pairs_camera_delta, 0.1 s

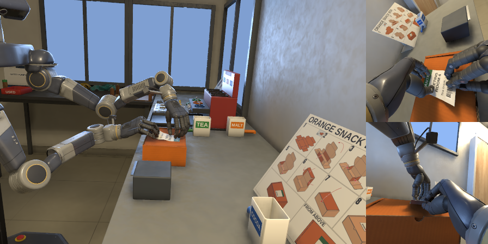R -111 41 1084, 86 38 35, 51 -68 -53, 0, tips 15 39 124, 21 49 125, 5 54 123, -13 53 121, -28 50 109. L -39 48 1088, -5 97 24, -58 -22 79, 32, tips 15 -23 125, 21 -70 125, 4 -70 125, -12 -71 122, -28 -73 109. Base. Camera 1204, 6 -97 -25

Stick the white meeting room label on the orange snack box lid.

R: position x=+0 y=+0 z=+0 thumb thumb_x=+1 thumb_y=+7 thumb_z=-2 index index_x=+0 index_y=-4 index_z=-2 middle middle_x=+0 middle_y=-2 middle_z=-1 ring ring_x=+0 ring_y=+0 ring_z=+0 little little_x=+0 little_y=-1 little_z=+0 | L: position x=-1 y=+9 z=+2 rotation rx=+0.0 ry=+0.0 rz=+0.1 thumb thumb_x=+0 thumb_y=+0 thumb_z=+0 index index_x=+0 index_y=+0 index_z=+0 middle middle_x=+0 middle_y=+0 middle_z=+0 ring ring_x=+0 ring_y=+1 ring_z=+0 little little_x=+0 little_y=+0 little_z=+0 | base forward=+0 left=+0 turn_left=+0.0
